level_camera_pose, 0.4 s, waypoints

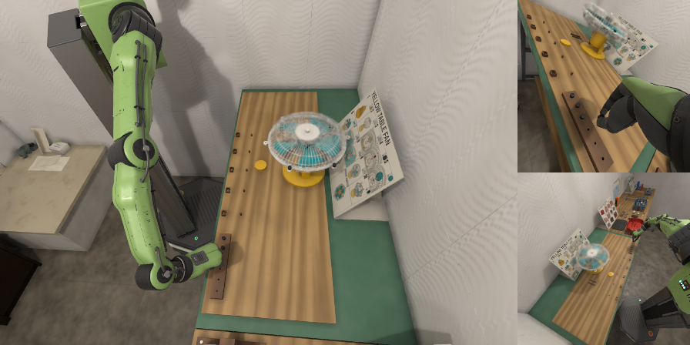R -189 789 273, 6 99 10, 83 -11 55, 0, tips 16 39 124, 16 61 125, 6 45 62, -10 43 56. Base. Camera 887, -5 79 61, 100 7 0
R453697318506599510583489555000t500500500i500500500m500500500r500500500 B500500500

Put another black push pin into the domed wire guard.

R453696318506599511582489556000t502516494i503484494
